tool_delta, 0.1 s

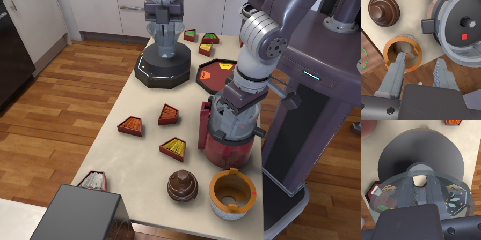R -40 374 656, 1 100 1, -100 1 9, 18. L 127 436 406, -7 100 4, 78 3 63, 44. Base. Camera 678, 0 72 69, 100 0 0

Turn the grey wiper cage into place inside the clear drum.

R500500500500500500504 L533520478498498491500 B500500500
